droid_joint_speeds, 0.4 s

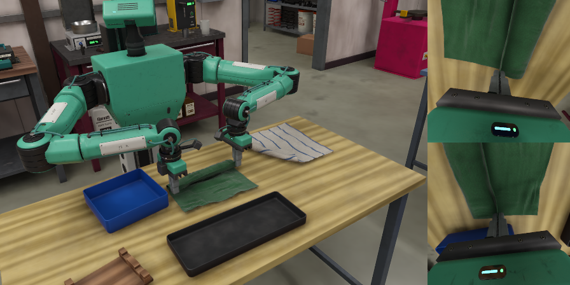R joints 86 34 -87 107 87 -91 -21, 546 -108 36, 0 0 -100, 100 6 0, 2. L joints 85 41 -86 112 86 -92 -15, 528 154 36, 0 0 -100, -100 -7 0, 2. Torso joints 501. Base. Camera 1462 -489 736, -76 44 -48, 53 85 -4

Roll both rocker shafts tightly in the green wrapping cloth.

[-0.06, 0.03, -0.03, 0.08, -0.06, 0.04, 0.05, 1.00, -0.06, 0.02, -0.03, 0.08, -0.06, 0.04, 0.06, 1.00, 0.000, 0.000, 0.000, 0.000]
